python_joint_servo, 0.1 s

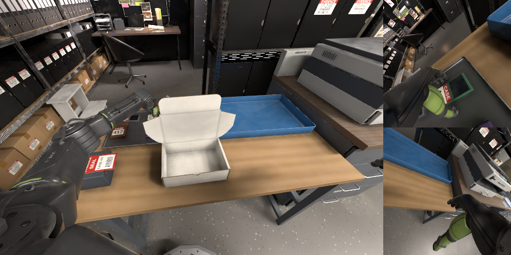R joints 2 133 -11 126 97 -30 42, 405 -357 222, 0 0 -100, 100 0 0, 96, tips 15 -12 123, 21 106 124, 4 106 125, -13 107 122, -28 104 102. L joints 63 46 -61 58 45 -58 44, 644 447 18, 1 0 -100, -88 -47 -1, 74, tips 15 -2 124, 21 -91 125, 4 -91 125, -12 -92 122, -27 -93 108. Torso joints 335. Base. Head 20 43. Camera 98 27 549, 69 25 -68, 34 -94 0
right.servo_j([0.043, 2.318, -0.186, 2.197, 1.698, -0.515, 0.727])
right.gripper.move(0.096)
right.move_thumb(0.015, -0.012, 0.123)
right.move_index(0.021, 0.106, 0.124)
right.move_middle(0.004, 0.106, 0.125)
right.move_ring(-0.013, 0.107, 0.122)
right.move_little(-0.028, 0.104, 0.102)
left.servo_j([1.092, 0.802, -1.066, 1.016, 0.789, -1.008, 0.761])
left.gripper.move(0.074)
left.move_thumb(0.015, -0.002, 0.124)
left.move_index(0.021, -0.091, 0.125)
left.move_middle(0.004, -0.091, 0.125)
left.move_ring(-0.012, -0.092, 0.122)
left.move_little(-0.027, -0.093, 0.108)
torso.move(0.335)
base.move(0.000, 0.000, 0.000)
head.move(0.351, 0.751)

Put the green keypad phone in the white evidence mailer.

right.servo_j([0.041, 2.319, -0.183, 2.196, 1.699, -0.516, 0.727])
left.servo_j([1.089, 0.797, -1.068, 1.005, 0.797, -1.009, 0.753])
left.gripper.move(0.065)
left.move_thumb(0.015, -0.009, 0.124)
left.move_index(0.021, -0.085, 0.125)
left.move_middle(0.004, -0.085, 0.126)
left.move_ring(-0.012, -0.086, 0.122)
left.move_little(-0.027, -0.088, 0.109)
head.move(0.349, 0.751)
